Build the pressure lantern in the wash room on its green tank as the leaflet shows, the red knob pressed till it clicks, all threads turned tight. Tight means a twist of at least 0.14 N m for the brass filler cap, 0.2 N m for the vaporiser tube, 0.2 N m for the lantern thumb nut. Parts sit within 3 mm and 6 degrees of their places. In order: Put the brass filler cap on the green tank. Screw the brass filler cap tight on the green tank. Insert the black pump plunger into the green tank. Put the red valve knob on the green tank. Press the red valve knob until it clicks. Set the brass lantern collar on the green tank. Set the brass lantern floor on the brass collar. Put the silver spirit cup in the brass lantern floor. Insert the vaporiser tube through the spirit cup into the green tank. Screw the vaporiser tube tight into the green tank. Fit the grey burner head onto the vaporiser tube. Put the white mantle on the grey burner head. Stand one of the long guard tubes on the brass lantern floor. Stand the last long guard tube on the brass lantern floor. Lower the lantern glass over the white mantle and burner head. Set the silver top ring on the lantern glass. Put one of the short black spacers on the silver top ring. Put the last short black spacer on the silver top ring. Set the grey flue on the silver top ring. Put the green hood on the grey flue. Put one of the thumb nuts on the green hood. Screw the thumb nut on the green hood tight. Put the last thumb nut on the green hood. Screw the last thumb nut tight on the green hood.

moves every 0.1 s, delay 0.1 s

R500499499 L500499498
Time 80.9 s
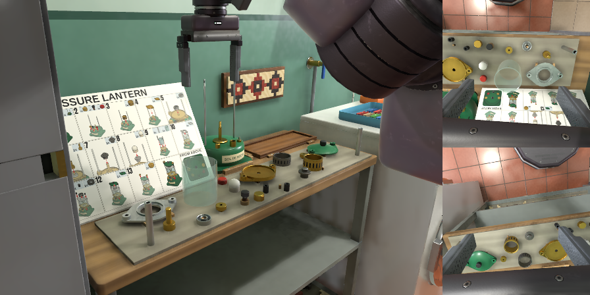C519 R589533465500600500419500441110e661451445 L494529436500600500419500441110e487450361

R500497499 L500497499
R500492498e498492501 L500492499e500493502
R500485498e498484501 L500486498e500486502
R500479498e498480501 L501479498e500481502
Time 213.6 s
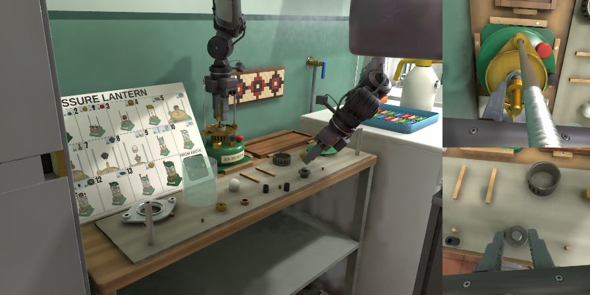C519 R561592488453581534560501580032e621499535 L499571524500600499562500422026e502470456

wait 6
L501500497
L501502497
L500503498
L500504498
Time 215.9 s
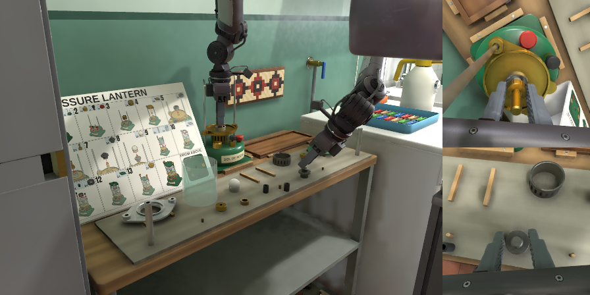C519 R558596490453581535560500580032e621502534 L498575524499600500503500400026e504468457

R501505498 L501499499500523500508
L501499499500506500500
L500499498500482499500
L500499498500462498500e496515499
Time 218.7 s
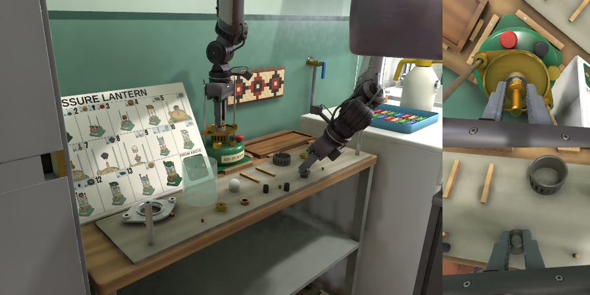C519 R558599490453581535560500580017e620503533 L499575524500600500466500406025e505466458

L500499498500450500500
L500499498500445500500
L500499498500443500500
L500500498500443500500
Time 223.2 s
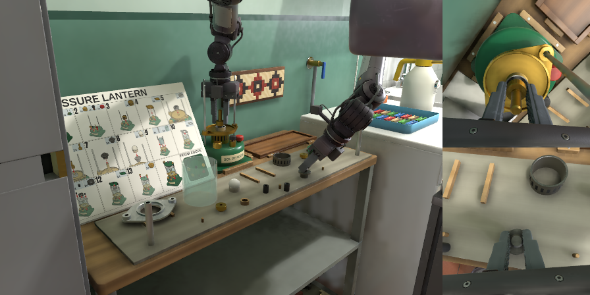C519 R558599490453581535560500580017e620503533 L499575524500600500596500473025e502476455

L501499499500557500500
L501499499500557500500
L501499499500557500500
L501499499500553500500
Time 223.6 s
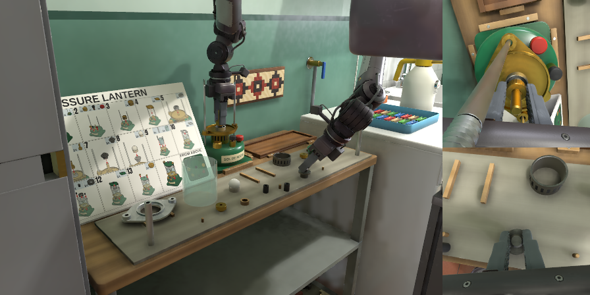C519 R558599490453581535560500580017e620503533 L499575524500600500531500405025e503470457

L501499499500545500510
L501499499500528500508
L501499499500508500500
L501499499500482500500
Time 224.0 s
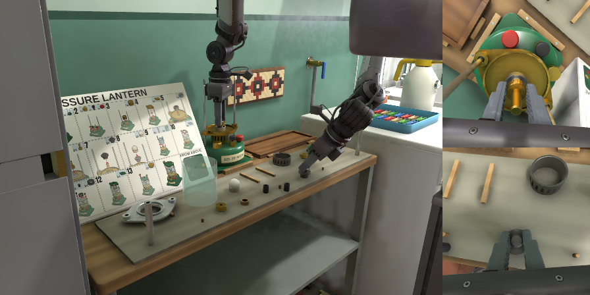C519 R558599490453581535560500580017e620503533 L499575524500600500467500406025e505465458

L501499499500461500500
L499500498500450500500
L499500498500445500500
L500499498500443500500
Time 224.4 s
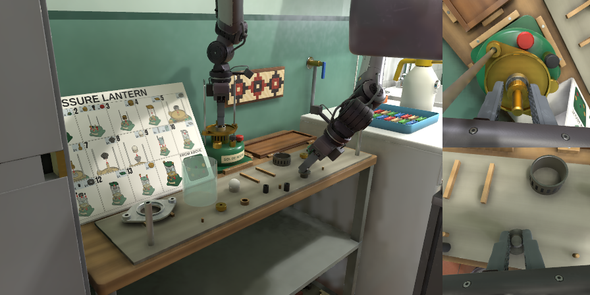C519 R558599490453581535560500580017e620503533 L499575524500600500514500401033e504469457

L500499498500443500500
L500499498500443500500
L500500497500444500500
L500500497500448500500
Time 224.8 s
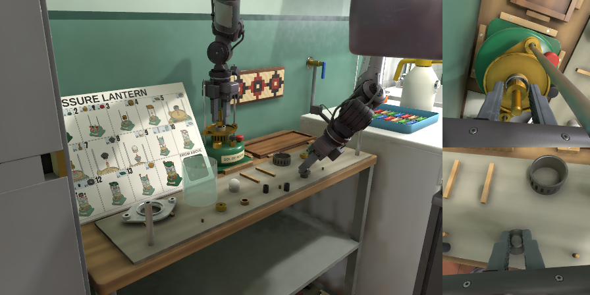C519 R558599490453581535560500580017e620503533 L499575525500600500585500448033e503475456

L500499498500455500487
L501499498500472501500
L501499498500492501500
L501499498500517500500
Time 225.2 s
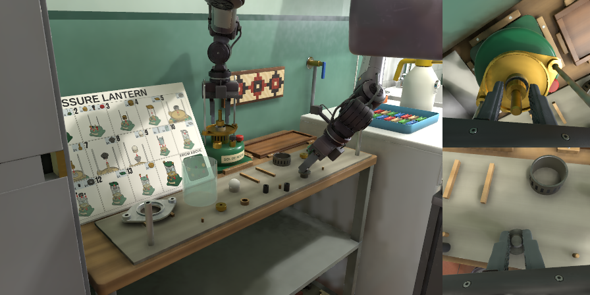C519 R558599490453581535560500580017e620503533 L498575524500600500600500510033e502479455

L501499498500538500500
L501499499500550500500
L501499499500555499500
L501499499500557499500
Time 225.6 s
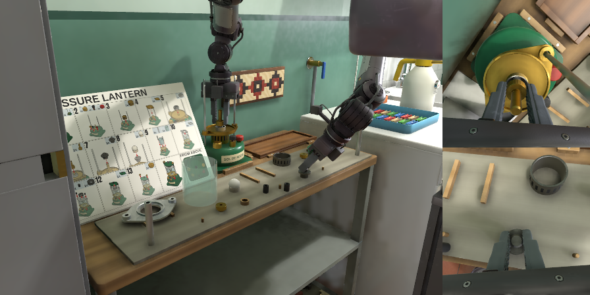C519 R558599490453581535560500580017e620503533 L499575524500600500593500463026e502476456

L501499499500558500500
L501499499500557500500
L501499499500556500500
L500499499500553500500
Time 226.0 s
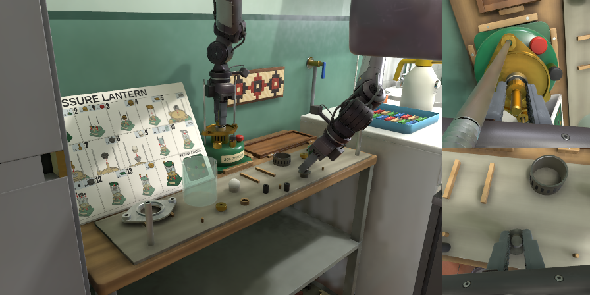C519 R558599490453581535560500580017e620503533 L499575524500600500530500405026e504470457

L500499499500545500510
L500499499500528500508
L500499499500507500500
L500499499500482500500
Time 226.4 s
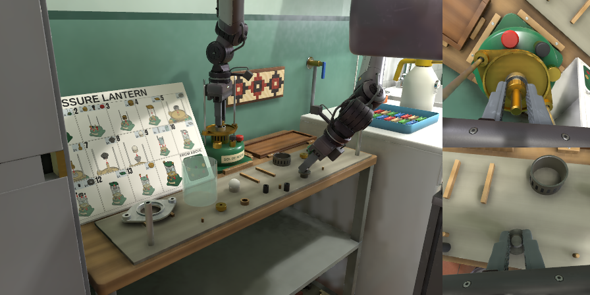C519 R558599490453581535560500580017e620503533 L499575524500600500467500406026e505466458

L500499498500462500500
L500499498500450500500
L500500498500445500500
L500500498500444500500
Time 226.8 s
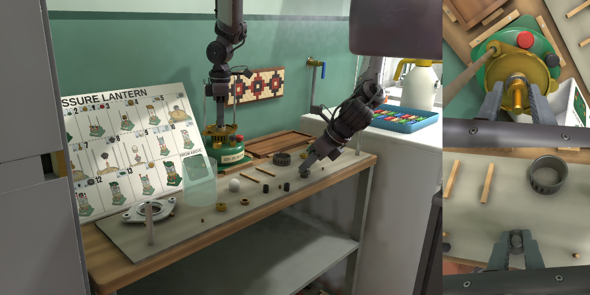C519 R558599490453581535560500580017e620503533 L499575524500600500515500401034e504469457

L501499498500443500500
L501499498500443501500
L500499497500444501500
L500499498500448500500
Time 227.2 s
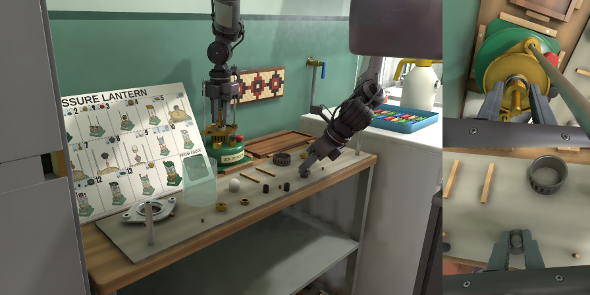C519 R558599490453581535560500580017e620503533 L499575524500600500585500448034e503475456

L500499498500455500486
L501500498500472500500
L501499498501492500500
L501499498500517500500
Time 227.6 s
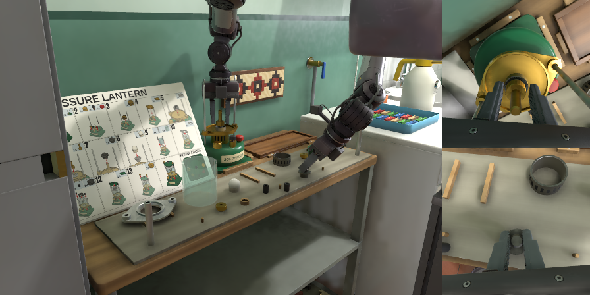C519 R558599490453581535560500580017e620503533 L499575524500600500600500510034e502479455

L501499498500538500500
L501499498500550500500
L501499498500556500500
L501499498500557500500
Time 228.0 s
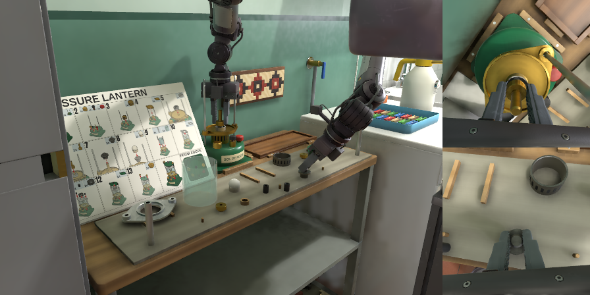C519 R558599490453581535560500580017e620503533 L499575524500600500593500463026e502476455

L500499498500557500500
L500499498500557500500
L500499499500556500500
L500499499500552500500
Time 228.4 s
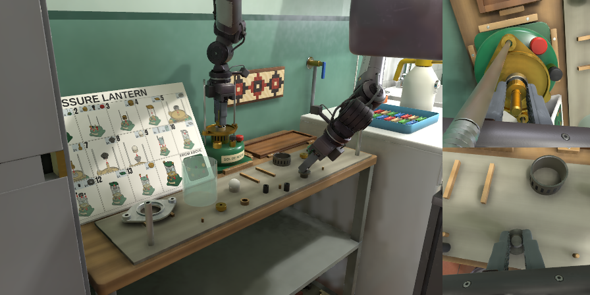C519 R558599490453581535560500580017e620503533 L499575524500600500530500405026e503470457

L500499499500545500510
L500499499500528500508
L500499499500511500500
hold
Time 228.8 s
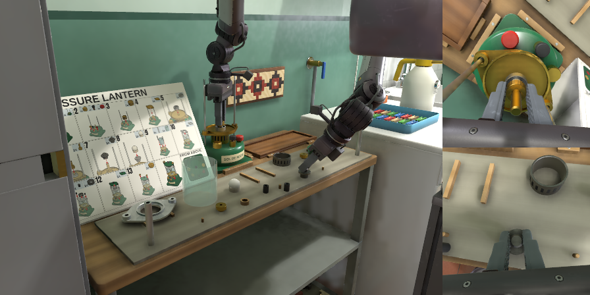C519 R558599490453581535560500580017e620503533 L499575524500600500467500406026e505466458

hold
hold
hold
hold
hold
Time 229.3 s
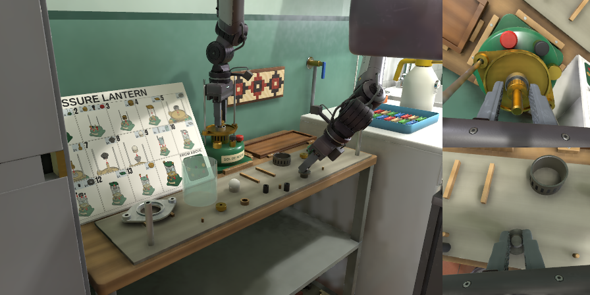C519 R558599490453581535560500580017e620503533 L499575524500600500465500406034e505465458

L500499499500480500500
L500499499500460500500
L500500498500450500500
L500500497500445500500
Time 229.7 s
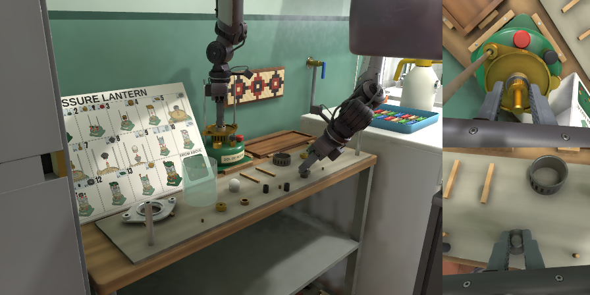C519 R558599490453581535560500580017e620503533 L499575524500600500504500400034e505468457

L500499498500443500500
L500499498500443501500
L500499498500443501500
L501499498500444500500
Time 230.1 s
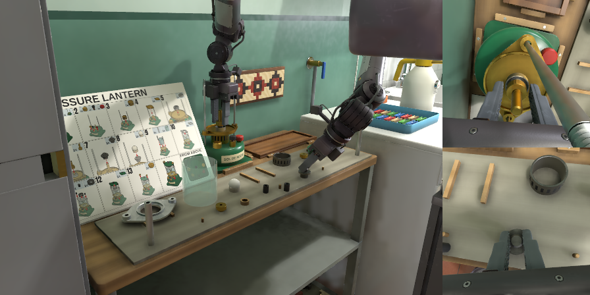C519 R558599490453581535560500580017e620503533 L499575524500600500572500431034e503474456

L501499498500448500500
L500500498500455500486
L500500498501472500500
L501499498501493500500
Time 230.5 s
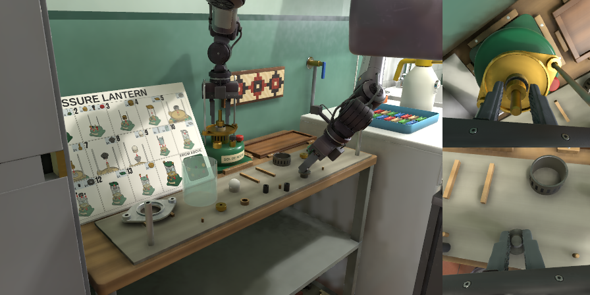C519 R558599490453581535560500580017e620503533 L498575524500600500600500508034e502479455

L501499498500518500500
L500499498500538500500
L501499498500550500500
L501499498500555500500
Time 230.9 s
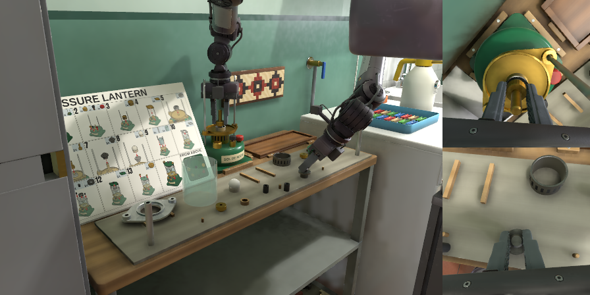C519 R558599490453581535560500580017e620503533 L499575524500600500596500472026e502477455

L501499498500557500500
L501499499500557500500
L501499499500557500500
L500499499500557500500
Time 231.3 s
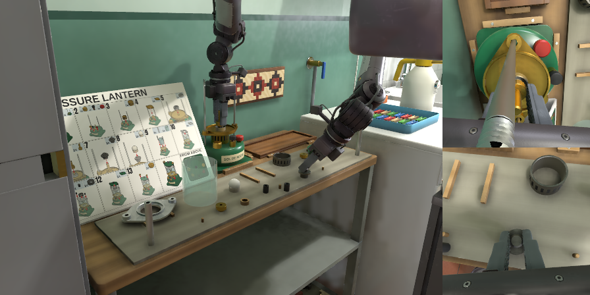C519 R558599490453581535560500580017e620503533 L499575524500600500541500409026e503472456

L500499499500552500500
L500499499500545500510
L500499499500528500508
L500499499500507500500
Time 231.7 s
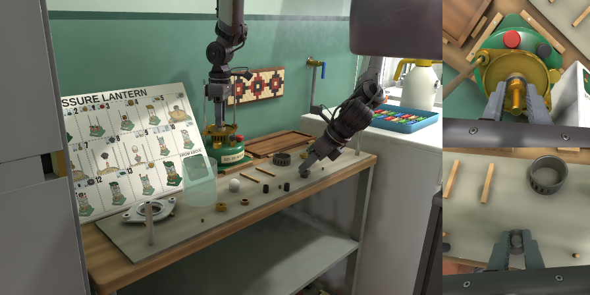C519 R558599490453581535560500580017e620503533 L499575524500600500469500405026e505466458

L500499499500482500500
L500499499500462500500
L500499498500450500500
L501499498500445501500
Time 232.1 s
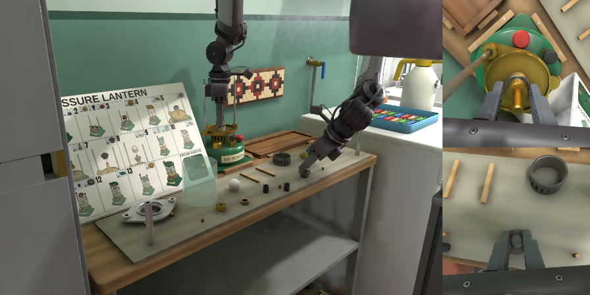C519 R558599490453581535560500580017e620503533 L499575524501600500504500400034e505468458

L500499498500443501500
L500500498500443500500
L500500497500443500500
L500499497500443500500
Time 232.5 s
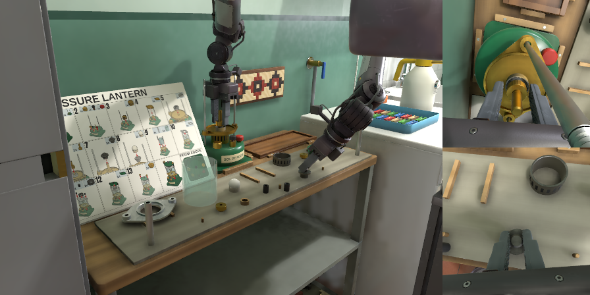C519 R558599490453581535560500580017e620503533 L499575524500600500579500439034e503474456

L500499498501448500500
L501499498500455500486
L501499498500472500500
L501499499500493500500
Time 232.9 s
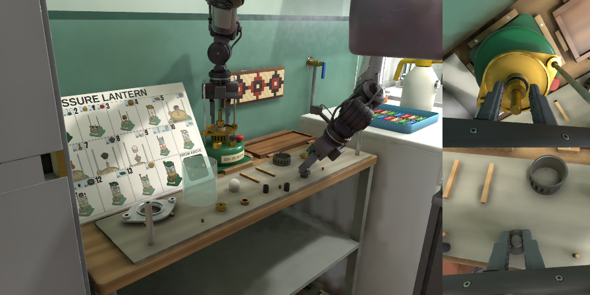C519 R558599490453581535560500580017e620503533 L499575524500600500600500508034e502479455

L501500498500518500500
L501500498500538500500
L501500498500550500500
L501500498500555500500
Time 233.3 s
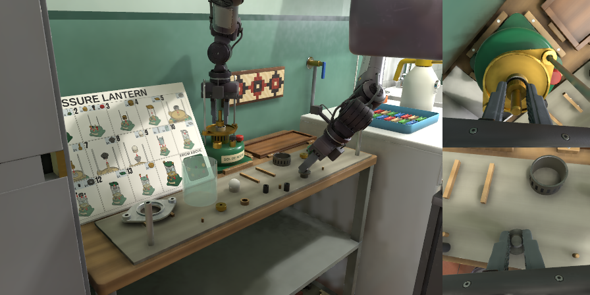C519 R558599490453581535560500580017e620503533 L499575524500600500598500482026e502477455

L501500498500557500500
L500500498500557500500
L500500498500557500500
L500500499500556500500
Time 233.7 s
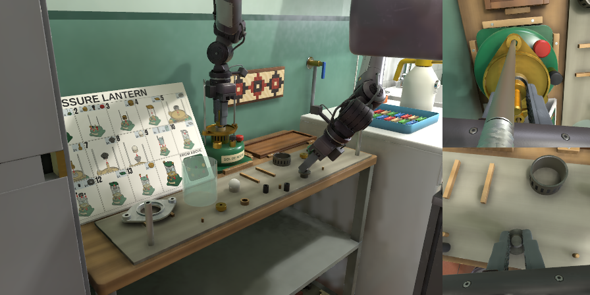C519 R558599490453581535560500580017e620503533 L499575524500600500540500409026e503472457

L500500499500552500500
L500500499500545500510e506495504
L500500499500528500508
L500500499501508500500
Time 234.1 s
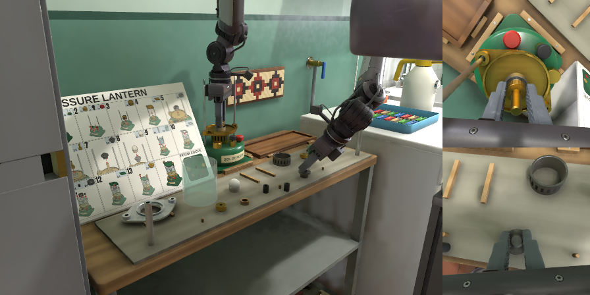C519 R558599490453581535560500580017e620503533 L499575524500600500474500403026e505467458

L500500499501483500500
L500499499500462500500
L500498498500450500500
L500499498500445500500
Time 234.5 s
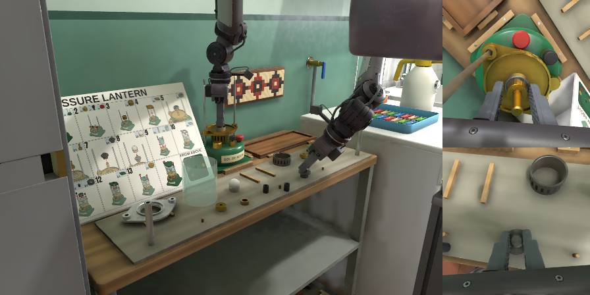C519 R558599490453581535560500580017e621503533 L499575524500600500504500400034e504468457

L500499498500443500500
L500499498500443500500
L500499498500443500500
L500500498500443500500
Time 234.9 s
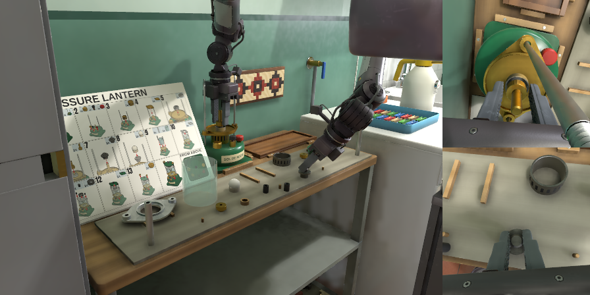C519 R558599490453581535560500580017e620503533 L499575524500600500579500439034e502474456

L500500498500448500500
L501499498500455500486
L501499498500472500500
L500499498500493500500
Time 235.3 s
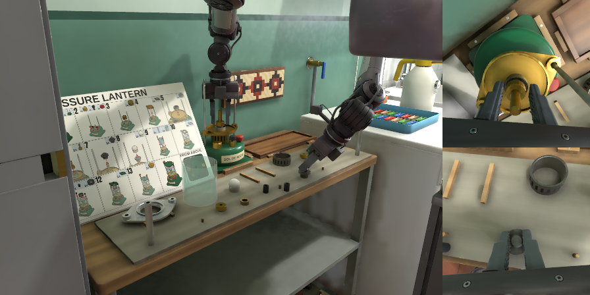C519 R558599490453581535560500580017e620503533 L499575524500600500600500502034e502479455

L501499498500517500500
L501499498500538500500
L501499498500550500500
L501499498500555500500
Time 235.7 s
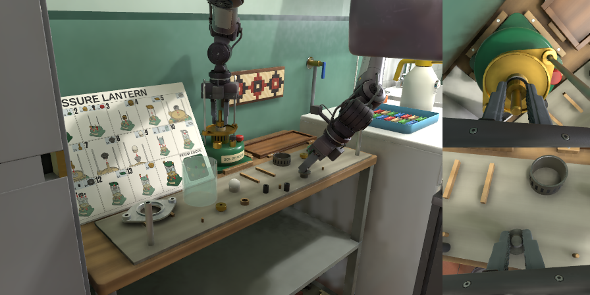C519 R558599490453581535560500580017e620503533 L499575524500600500598500482025e502478455

L501499498500557500500
L501499498500557500500
L500499499500557500500
L500499499500556500500
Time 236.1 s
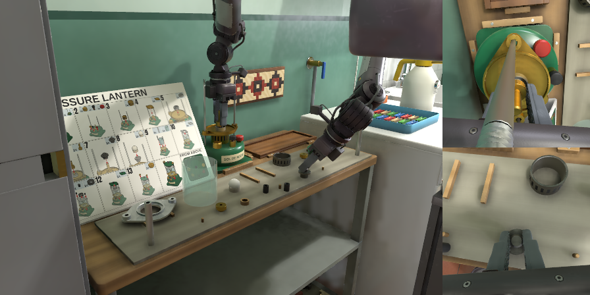C519 R558599490453581535560500580017e620503533 L499575524500600500541500409025e503473456

L500499499500552500500
L500499499500545500510
L500499499500528500508
L500499499500511500500
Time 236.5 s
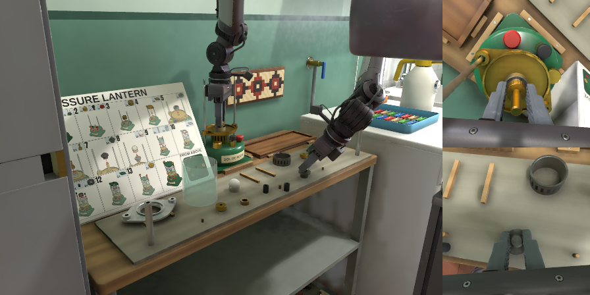C519 R558599490453581535560500580017e620503533 L499575524500600500469500405025e505467458

hold
hold
hold
hold
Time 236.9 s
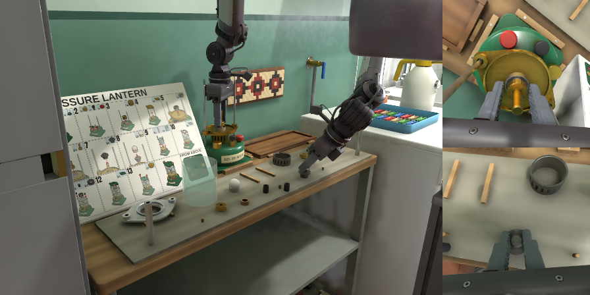C519 R558599490453581535560500580017e620503533 L499575524500600500465500406033e505466458

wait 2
L500499498501480500500
L500499499501460500500
L500499498500450500500
L500500498500445500500
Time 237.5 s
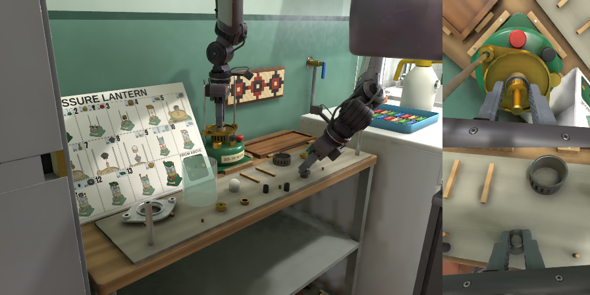C519 R558599490453581535560500580017e620503533 L499575524500600500494500400033e504468457

L500500498500443500500
L500499498500443500500
L500499498500443500500
L501499498500444500500
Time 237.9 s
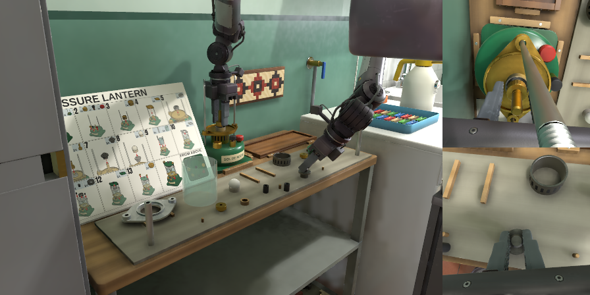C519 R558599490453581535560500580017e620503533 L499575524500600500572500431033e503474456

L501499498500448500500
L500499498500455500487
L500500497500472500500
L501500498500493500500
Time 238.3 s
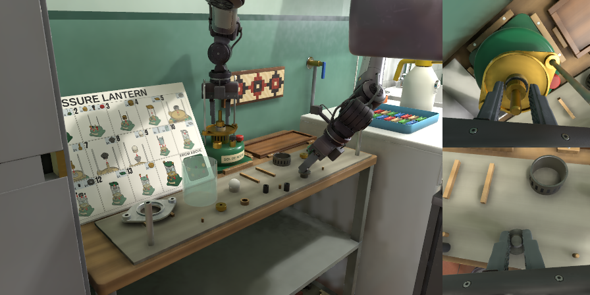C519 R558599490453581535560500580017e620503533 L499575524500600500600500502033e502479455

L501499498500517500500
L501499498501538500500
L501498498501550500500
L501498498500555500500
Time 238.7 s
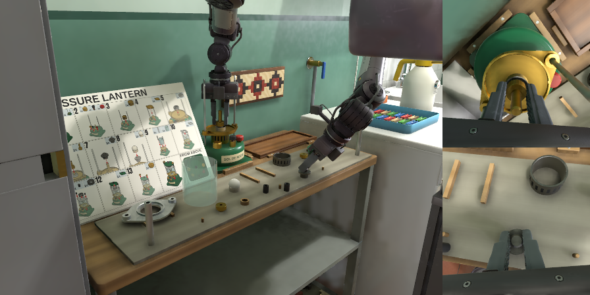C519 R558599490453581535560500580017e620503533 L499575524500600500598500482026e502478455

L501498498500557500500
L501498499500557500500
L501498499500557500500
L500498499500556500500
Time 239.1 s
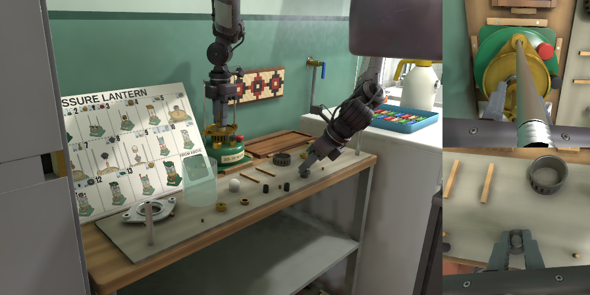C519 R558599490453581535560500580017e620503533 L499575524500600500550500414025e503473456

L500498499500552500500
L500498499500545500510
L500498499501528500508
L500498499501508500500
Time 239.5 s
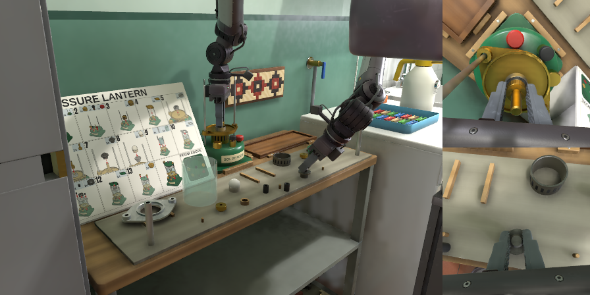C519 R558599490453581535560500580017e620503533 L499575524501600500474500403025e505467458

L500498499500483501500
L500499499500462501500
L501500498500450500500
L500500497500444500500
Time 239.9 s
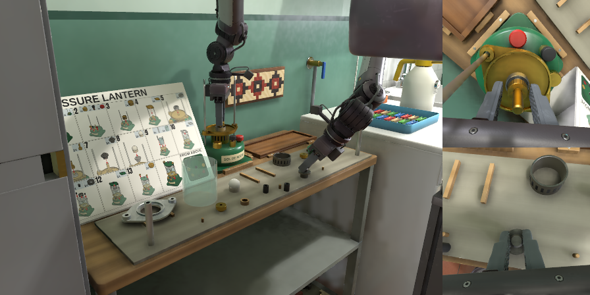C519 R558599490453581535560500580017e620503533 L499575525500600500494500400033e504468457

L500500497500443500500
L500500498500443500500
L500499498500443500500
L500499497500444500500
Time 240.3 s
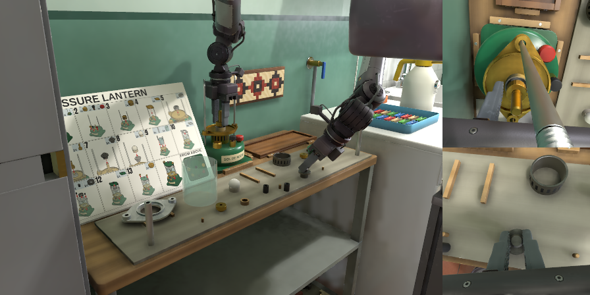C519 R558599490453581535560500580017e620503533 L499575524500600500564500423033e503474456

L500499498500448500500
L501499498500455500486
L501500498500473500500
L501500498500493501500
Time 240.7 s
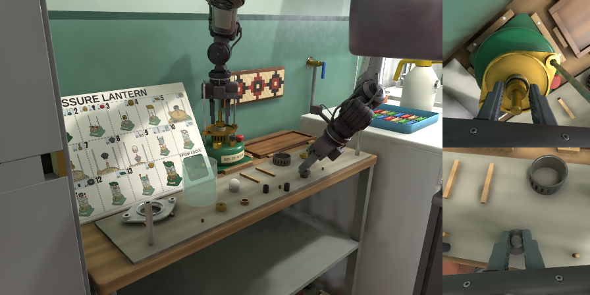C519 R558599490453581535560500580017e620503533 L499575524500600500600500503033e502479455

L501499498500517501500
L501499498501538500500
L501499498500550499500
L501498498500555500500
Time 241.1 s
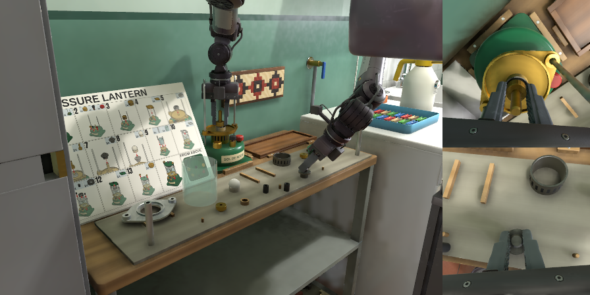C519 R558599490453581535560500580017e620503533 L499575524500600500598500482026e502478455

L501498498500557500500
L501498499500557500500
L500498499500557500500
L500498499500557500500
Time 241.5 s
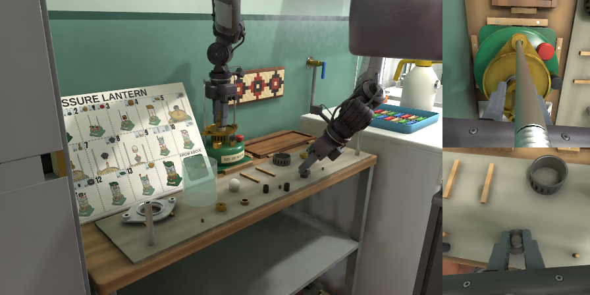C519 R558599490453581535560500580017e620503533 L499575524500600500551500414026e503473456

L500498499500552500500
L500498499500545500510
L500498499500528500508
L500498499500507500500
